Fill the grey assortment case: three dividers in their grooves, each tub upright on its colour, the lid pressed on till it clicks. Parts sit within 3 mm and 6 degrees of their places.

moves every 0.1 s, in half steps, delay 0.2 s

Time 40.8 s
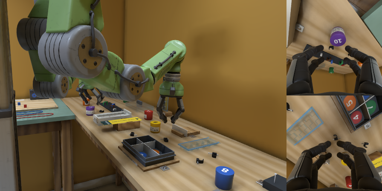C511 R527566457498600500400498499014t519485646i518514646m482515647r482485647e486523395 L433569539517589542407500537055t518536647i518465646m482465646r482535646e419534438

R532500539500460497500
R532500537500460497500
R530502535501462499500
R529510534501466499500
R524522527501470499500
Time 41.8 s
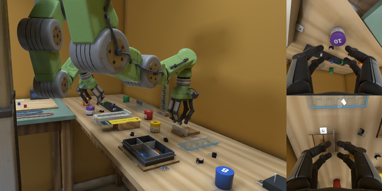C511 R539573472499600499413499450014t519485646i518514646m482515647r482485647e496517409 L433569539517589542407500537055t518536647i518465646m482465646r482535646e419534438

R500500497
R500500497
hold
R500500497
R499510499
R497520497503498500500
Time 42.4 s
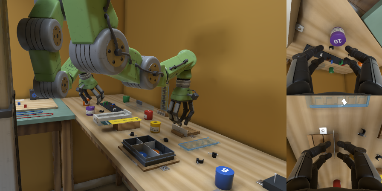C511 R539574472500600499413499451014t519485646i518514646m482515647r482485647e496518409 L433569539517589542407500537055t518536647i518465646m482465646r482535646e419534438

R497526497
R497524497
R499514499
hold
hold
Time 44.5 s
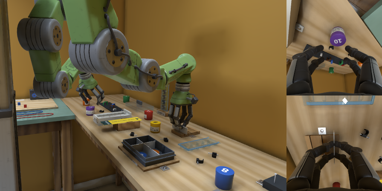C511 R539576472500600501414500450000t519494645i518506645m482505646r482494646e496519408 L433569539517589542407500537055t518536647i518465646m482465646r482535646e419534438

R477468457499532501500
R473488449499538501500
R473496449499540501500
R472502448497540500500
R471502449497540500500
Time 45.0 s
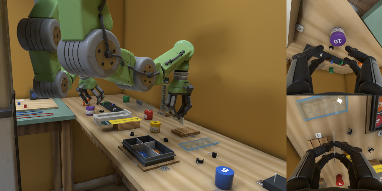C511 R534565463500600501404500473000t519494645i518506645m482505646r482494646e490520400 L432569539517589542407500537055t518536647i518465646m482465646r482535646e419534438

R471502449499538501500
R472500450499538501500
R472500450499540501500
R472500450499540501500
R472500450499538501500
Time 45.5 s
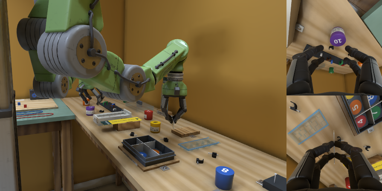C511 R527565451500600500400500508000t519494645i518506645m482505646r482494646e483525389 L432569539517589542407500537055t518536647i518465646m482465646r482535646e419534438

R472500450497538500500e470498456 Le500502500
R472500450499538499500e468492455 Le500504500
R472502450500538500500e468492455 Le500504500
R472502450499538501500e470496456 Le500504500
R472500450499540501500
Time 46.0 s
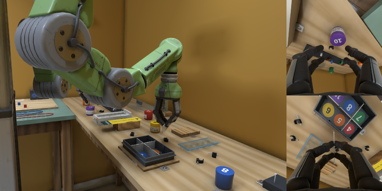C511 R520565439501600500408501538000t519494645i518506645m482505646r482494646e477525380 L433568539517589542407500537055t518536647i518465646m482465646r482535646e419534438

R472500450499540501500
R472500450500538500500
R471502452497538500500
R471504452497538500500
R475508456499536501500
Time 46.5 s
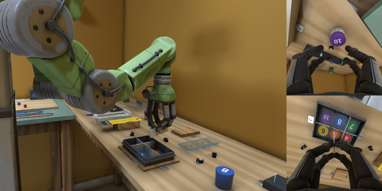C511 R513565427500600500426500567000t519494645i518506645m482505646r482494646e468526369 L432568539517589542407500537055t518536647i518465646m482465646r482535646e419535438

R478514461500530500500
R486524474500520500500
R492526485500512500500
R495518493
hold
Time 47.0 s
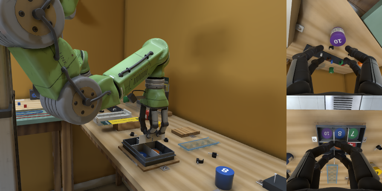C511 R507568417501600500448500585000t519494645i518506645m482505646r482494646e461529360 L432568538517589542407500537055t518536647i518465646m482465646r482535646e419535438

R499502499499500501500
hold
hold
hold
hold
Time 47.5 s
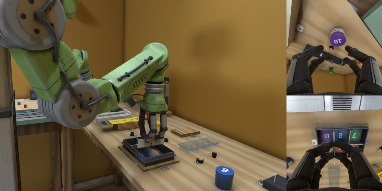C511 R507571416500600499450501587000t519494645i518506645m482505646r482494646e461530359 L432568538517589542407500537055t518536647i518465646m482465646r482535646e419535438

R500500500
hold
R500500500
R500500500
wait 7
R500510497503498500500 L491512498
R500518497 L481526497
R501524499501498501500 L484532497
R501522499 L493528499
R500528497 L499520499
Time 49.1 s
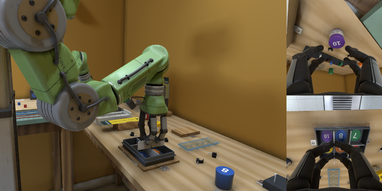C511 R507573416500600500449499586000t519494645i518506645m482505646r482494646e460532359 L430572538517589542407500537055t518536647i518465646m482465646r482535646e419535437

R499532499
R500530500
R500522500
R499512499
L500500500
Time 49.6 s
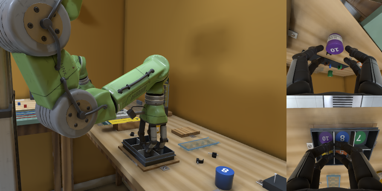C511 R507580416499600501449499586000t519494645i518506645m482505646r482494645e460535358 L430575538517589542407500537055t518536647i518465646m482465646r482535646e419535436

hold
hold
R500510497
hold
L501500501
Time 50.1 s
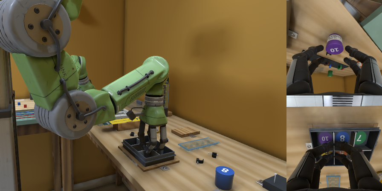C511 R507580416500600501449499586000t519494645i518506645m482505646r482494645e460535358 L430575538517589542407500537055t518536647i518465646m482465646r482535646e419536436

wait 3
Rt500510495i500485492m500484492r500515493 L503500500t500495500i500505500m500505500r500495500
R500508497t500499500i500499500m500499500r500501500 Lt500489500i500511500m500511500r500489500
Ri500501500m500501500r500499500 Lt500497500i500505500m500505500r500495500
Rt500499500i500501500m500501500r500499500 L500500500t500489498i500516497m500516497r500484497
Rt500498500i500502500m500501500r500499500 Lt500482494i500527492m500525492r500475492
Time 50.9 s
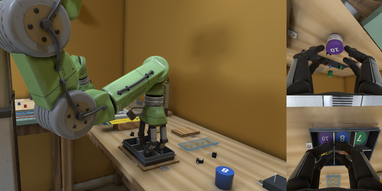C511 R507580416500600501449499586000t519493646i518507646m482506646r482492646e460535358 L430575538517589542407500537043t518529647i518470646m482471646r482529646e419536437

R499500499t500498500i500502500m500502500r500498500 Lt500476491i500532487m500529488r500471488
R499484499t500490500i500510500m500511500r500491500 Li500530488m500519492r500481492
R500464500t500485501i500515501m500517500r500485501 L500498500t500477493i500530489m500508498r500492498
R506440497501502499500t500482501i500518501m500519500r500482501 L500482500t500480495i500527492m500502501r500498501
R515428489500506497500t500482500i500519500m500519500r500481500 L501460499t500483495i500524493m500500501r500500501
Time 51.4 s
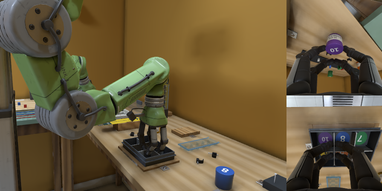C511 R507580416499600500449499586007t519488646i518511646m482510646r482489646e460535358 L430576538517589542407500537039t518527646i518472646m482494639r482506639e419536437

R537436471498516493500t500488500 L513436498500502500500t500486497i500520495m500496502r500504502
R559456456497526489500i500508500r500492500 L531424498499504501500t500490497i500516496m500493503r500507503
R574478445498534485500 L565436502497510503500t500492498i500512497m500490503r500510503
R576492442496534483500 L596460504497514503500t500493498i500510498m500490503r500510503
R578500441498534482500r500499500e502506507 L613482503497516503500t500494498i500508498m500492502r500508502e497508551
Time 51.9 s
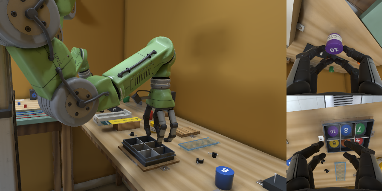C511 R514566411504600500458502591053t519465646i518534646m482534646r482466647e460529360 L433564538517589542408500538040t518528647i518472647m482490642r482510642e418534440

R579502442499534483500e505516513 L619494503497516503500t500492498i500511498m500497501r500503501e502508531
R576502442501536482500 L620500501496516502500t500489497i500515496m500504498r500496498
R578502444502536480500 L619498497496518502500t500485496i500521494m500511496r500489496
R579502442503534481500e509514508 L618496488496520502500i500522494e532504554
R576502442503532481500 L615500474496524502500i500521494
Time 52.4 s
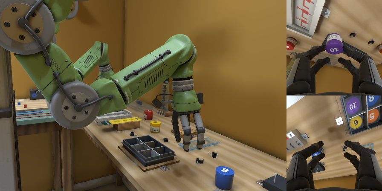C511 R534565396517598496488506599054t519465647i518535647m482535646r482465647e461532364 L461559539519591537413498550040t518528647i518471647m482482645r482518645e418534452

R570504447505530483500 L605500455496526502500t500487497i500518495m500499501r500500501
R560506455503526484500 L592500435496530502500t500489497i500515496m500495502r500505502
R542512465504520487500 L575498414496532502500t500491498i500513497m500493503r500507503
R524514479502512491500 L560498401496534502500t500493499i500510498m500492503r500508503
R509510490501506496500 L544500392496534502500t500494499m500494502r500507502
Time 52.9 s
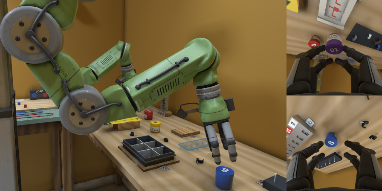C511 R554566381531595493518502598054t519465647i518535647m482535646r482465647e467536367 L491559528524593529428497569040t518528647i518472647m482488643r482512643e427533460

R503504497500502497500 L533500387494532500500i500509498m500496501
L524500384496532499500
L517500383496532499500t500492498i500511498m500501500r500499500
L511500381496532499500t500490497i500513497m500503499r500497499
L508500381497530497500i500514496m500504498r500496498
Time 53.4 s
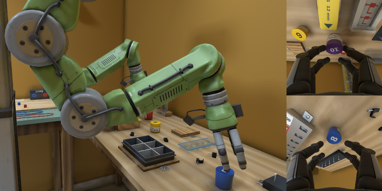C511 R557568379533594492522501598054t519465647i518535647m482535646r482465647e467537367 L502559499529594519450498587040t518528647i518472647m482481645r482520645e421534454

L507500379497530497500m500503499r500497499
L507500382497530497500i500514497m500501500
L507500382497532497500
L507502382497532494500
L507502382497530494500
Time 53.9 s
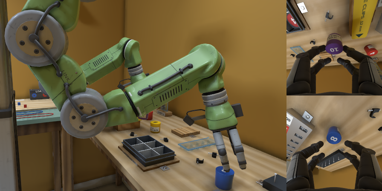C511 R557568379533594492522501598054t519465647i518535647m482535646r482465647e467537367 L504559471534594510472500596040t518528647i518472647m482484644r482516644e415534452

L507500382497530494500e498498509
Re503506500 L507500379498530496500t500491498i500513497m500499500r500501500e499494504
L508500381498530493500t500492498
L508500381498530493500i500512497
L508498383500530492500i500513497
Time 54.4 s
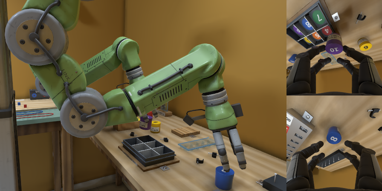C511 R557568379533594492522501598054t519465647i518535647m482535646r482465647e467538367 L507560438539592499501501600040t518528647i518471647m482484644r482516644e414534455

L506504392500528492500
L505510405498524493500t500490498i500514496m500501500r500499500
L504516433498516496500i500515496
L504520460500510497500
L501514484t500491498i500514497
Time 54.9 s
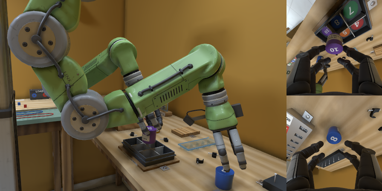C511 R557568379533594492522501598054t519465647i518535647m482535646r482465647e467538367 L509561410543590490524500597040t518528647i518471647m482484644r482516644e421536452

L498506496499502499500t500492498i500512497m500499500r500501500
Li500511497m500498500r500502501
Lt500493498m500497501r500503501
Li500510498
Li500511497m500499500r500501500
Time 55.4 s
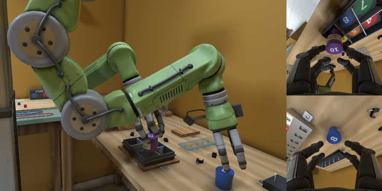C511 R557568379533594492522501598054t519465647i518535647m482535646r482465647e467538367 L509564407544589488527499596040t518528647i518471647m482483644r482517644e421537452

Lt500491498i500513497m500502499r500498499
Lt500490498i500514497m500503499r500497499
Lt500489497i500515496m500504499r500496499
R497498500 L496498499
Lt500490498m500501500r500499500
Lt500492498i500513497m500498501r500502501
Li500512497m500497501r500503501
Lt500493498i500510498m500496501r500504501
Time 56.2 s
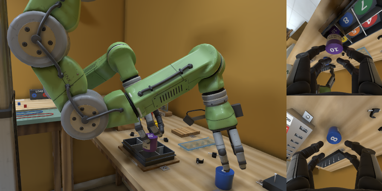C511 R557568379533594492522501598054t519465647i518535647m482535646r482465647e467538367 L509564407544589488527500596040t518528647i518471647m482485644r482515644e421537452

R500506500 L496506502t500494499i500509498m500496501r500504501
R503522500 L493520499
R504532498501498499500 L493534499t500492498i500512497m500501500r500499500
R503534500 L496540499t500491498i500513497m500503499r500497499
R500524500 L497538500
R497512500 L497530500
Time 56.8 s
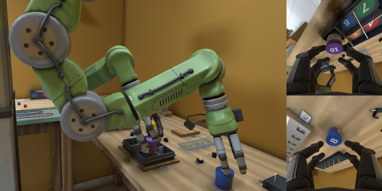C511 R558573379533594493521500598054t519465647i518535647m482535646r482465647e466540367 L508569406544589488527499596040t518528647i518471647m482481645r482519645e419538453

L497518500i500512497m500500499r500501500
L497508500t500492498m500499500
Li500511497
hold
Li500512497r500499500
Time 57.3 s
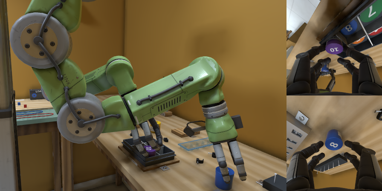C511 R558576379534594493521500598054t519465647i518535647m482535646r482465647e465540366 L508574406544589488527500596040t518528647i518472647m482483644r482517644e418539454

Rt500506500i500494500m500495500r500506500 Lt500496499i500506499
R500500500t500511500i500490500m500489500r500511500 L499498501t500501500i500500501r500499500
Rt500506499i500492498m500492499r500509498 Li500499500m500499500r500502500
Rt500501500i500499500m500499500r500502500 Lt500501500i500499500m500498500r500503500
R497500500m500497500r500503500 Lt500502500i500498499m500497500r500504500
Rt500509498i500488498m500489498r500511498 Lt500503500i500497500m500497500r500504500
Rt500518494i500475492m500476492r500524492 L497488500t500507499i500492499m500487501r500513501
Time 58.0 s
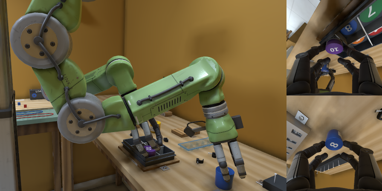C511 R558576379534594493521500598043t519471646i518529646m482527646r482474646e465540366 L508574406544589488527500596044t518530647i518470647m482482644r482518644e418539454

Rt500525491i500466486m500470487r500530486 L497472500t500505500i500494500m500486502r500513502
R499490501t500522492i500469488m500480491r500520491 L497460516500498500500i500497500m500488502r500511502
R499476501t500521494i500471490m500493498r500506498 L491456546500490503500r500506501
R494454503t500517495i500476492m500499501r500501501 L484464577499482507500t500499499i500501500m500497500
R489434506t500514496i500480494m500502502r500498502 L481480599499478507500m500498500r500502500
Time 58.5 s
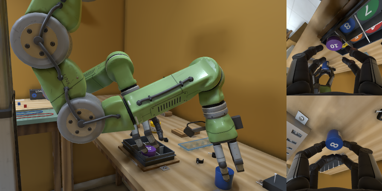C511 R558575379534594493521500598039t519473646i518528646m482506639r482495639e466540367 L508569409544589489526500597057t518536647i518463647m482467646r482533646e418538454

R471430520t500511498i500484497m500506503r500495503 L479492610499474507500
R445444537499502501500t500509498i500487497m500508503r500492503 L477498614500474508500
R423464552499504501500t500508499i500489498m500509503r500491503 L477500614502472507500
R412484558t500506498i500491498m500508502r500492502 L477500614502472507500
R408496560501502501500t500505499i500492499m500506502r500494502 L479500613502472507500
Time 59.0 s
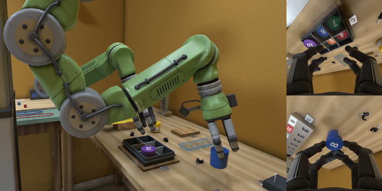C511 R552562383534594493521500598040t519473647i518529647m482511643r482489643e465537366 L504565432540592495508502600055t518535646i518464647m482465646r482535646e410536456

R408502560501502501500i500493499m500504501r500496501 L479500613502472507500
R410502561500504503500t500508498i500489497m500499499r500501499 L480500614503472506500
R410502561t500510497i500485496m500495498r500505498 L480500614503472506500
R410502561500504500500t500511497m500494498r500506498 L479500616503472506500
R408504560t500512497i500484496m500495499r500505499 L479500616504472504500
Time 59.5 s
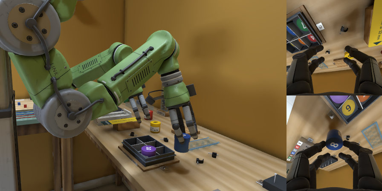C511 R527559400533594491524500597041t519472647i518529647m482518645r482482645e457534357 L498565464534594504482502598055t518535646i518464647m482465646r482535646e406534451

R414504557500502503500t500511497e523484486 L479500616504472504500
R423506552500502503500t500510497i500485496m500499500r500501500 L480500614504472504500
R440508540t500509498i500487497m500502501r500498501 L480500614503472503500
R456512528t500507499i500489498m500504502r500496502 L479502613504472501500
R475508515i500490498m500505502r500495502 L477498614506472503500
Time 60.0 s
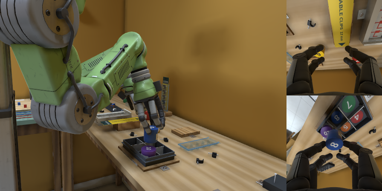C511 R507560415534594490527500596040t519473647i518529647m482513643r482488643e463531354 L493565493529595513459500591055t518535646i518464647m482465646r482535646e414533450

R489506506t500506499i500491498m500505501r500495501 L477500614506472503500
Rt500505499i500493499m500504501r500496501 L480498614507472501500
Ri500494499m500504501r500496501 L480500614506472500500
R500500500i500493498m500502500r500498500 L480500614506472500500
Rt500506499i500491498m500500499r500500499 L477500614506472500500
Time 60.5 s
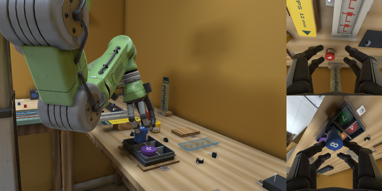C511 R502562418533594491527500596041t519472647i518529647m482519645r482481645e464531354 L488565522524594523439497579055t518535646i518464647m482465646r482535646e424534458

Rt500507498i500490498m500498499r500502499 L479498613507474498500
Rt500509498i500488497m500496499r500504499 L479498613507474498500
Rt500510497i500486497m500495499r500505499 L479498613507472498500
L479498613508472497500
Rt500508498i500487497m500499500r500502500 L479498613508472497500
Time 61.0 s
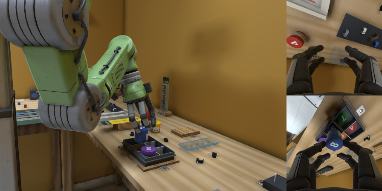C511 R502562418533594491527500596041t519473647i518529647m482519645r482482645e464531354 L483565549519593530424495564055t518535646i518464647m482465646r482535646e431533470

Rt500507498i500489497m500501500r500499500 L479498613508474497500
Rt500506499i500491498m500503501r500496501 L479496613508474497500
Rt500505499i500492498m500504501r500495501 L479496613510474495500
Rm500504501e498480493 L479496613510474495500e509488541
Ri500491498m500502500r500499500 L479498613511474494500
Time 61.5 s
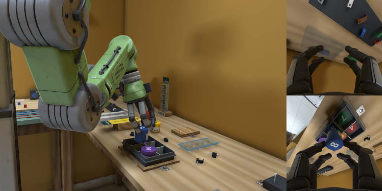C511 R502562418533594491527500596041t519473647i518529647m482517645r482483645e464531354 L478565581513591540410494542055t518535646i518464647m482465646r482535646e437527491

Rt500507498i500489498m500498500r500502500 L480496614510474492500
Rt500509498i500487497m500496499r500505499 L480496614510474492500
Ri500486497m500495499 L483500606510476492500
Ri500487497m500497499 L482502594508478494500
Rt500508498i500489498m500501500r500499500 L487504574508482494500
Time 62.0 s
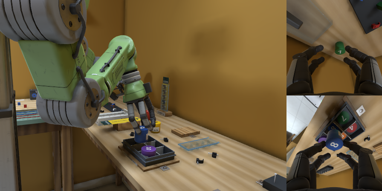C511 R502562418533594491527500596040t519473647i518529647m482518645r482483645e463529353 L473565608508588547403497523055t518535646i518464647m482465646r482535646e440520506

Rt500506498i500491498m500503501r500497501 L490508550507488495500
Rt500505498i500492498m500505501r500495501 L496510526
Rt500504499i500493499r500495501
Rt500506499i500491498m500501500r500499500
Rt500510498i500486497m500495499r500505499
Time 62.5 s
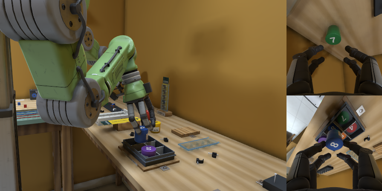C511 R502562418533594491527500596041t519472647i518529647m482519645r482482645e463529353 L470568625505585552400500510055t518535646i518464647m482465646r482535646e442508520

Rt500513497i500481495m500490497r500510497
Ri500482495m500492497
Rt500510497i500485496m500498499r500502499
R500500494t500508498i500488497m500504501r500496501 L500496497
Rt500506499i500491498m500507503r500493503 L501496496
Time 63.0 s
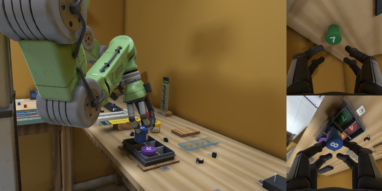C511 R502562418533594491527500596040t519473647i518529647m482512643r482488643e463529353 L470568625505585553400500510055t518535646i518464647m482465646r482535646e442508519

Rt500505499i500492499m500507503r500493503
Rt500505499i500493499m500506502r500494502 L500496497500498500500
Rt500504499i500494499m500504501
Ri500494499m500503500r500497500
Rt500505499i500493499m500501500r500499500 L498500496
